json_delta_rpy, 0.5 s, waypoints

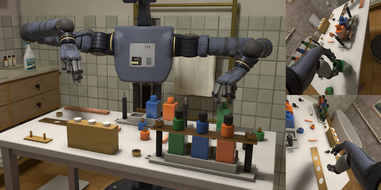R 471 -213 1044, 0 0 -100, 87 50 0, 40, tips 15 19 125, 24 74 126, 6 74 125, -10 40 66, -22 39 60. L 451 361 967, 0 0 -100, -48 88 0, 36, tips 15 -21 124, 23 -73 125, 6 -72 125, -10 -40 66, -22 -39 59. Base. Camera 1655 211 1277, -96 -13 -24, -13 99 0

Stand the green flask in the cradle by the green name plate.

{"right": {"position": {"x": 0.1, "y": -0.1, "z": 0.0}, "thumb": {"thumb_x": 0.1, "thumb_y": 0.1, "thumb_z": 0.0}, "index": {"index_x": 0.0, "index_y": 0.1, "index_z": 0.0}, "middle": {"middle_x": 0.0, "middle_y": 0.1, "middle_z": 0.0}, "ring": {"ring_x": 0.0, "ring_y": 0.1, "ring_z": 0.1}, "little": {"little_x": 0.2, "little_y": 0.0, "little_z": 0.0}}, "left": {"position": {"x": 0.1, "y": 0.2, "z": -10.3}, "rotation": {"roll": 0.0, "pitch": -0.1, "yaw": 0.0}, "grip": 0.35, "thumb": {"thumb_x": 0.0, "thumb_y": -3.0, "thumb_z": 0.0}, "index": {"index_x": 0.0, "index_y": 3.0, "index_z": 0.0}, "middle": {"middle_x": 0.0, "middle_y": 3.0, "middle_z": 0.0}, "ring": {"ring_x": -0.1, "ring_y": 0.0, "ring_z": 0.2}, "little": {"little_x": 0.2, "little_y": 0.0, "little_z": -0.1}}}
